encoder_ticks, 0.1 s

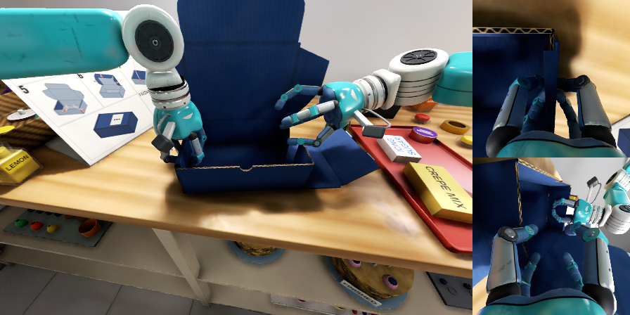R joints 44 47 -57 85 133 -50 -46, 457 -100 100, -5 92 -38, 61 33 72, 58, tips 0 -35 123, 36 0 124, 0 36 123, -37 0 124. L joints 57 30 -65 93 63 -88 27, 432 101 28, 1 -3 -100, -75 67 -3, 11, tips 0 14 120, 11 0 118, 0 -11 118, -15 0 119. Torso joints 530. Base. Head 0 41. Camera 157 1 272, 75 0 -66, 0 -100 0
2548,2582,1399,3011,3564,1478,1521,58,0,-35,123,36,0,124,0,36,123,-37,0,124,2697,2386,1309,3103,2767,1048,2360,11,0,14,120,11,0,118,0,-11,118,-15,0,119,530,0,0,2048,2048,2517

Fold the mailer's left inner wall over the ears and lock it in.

2562,2600,1389,3027,3556,1477,1554,63,0,-39,123,37,0,124,0,37,123,-44,0,124,2683,2392,1314,3104,2771,1071,2347,0,0,4,114,-1,0,111,0,1,111,-1,0,111,529,0,0,2048,2048,2516
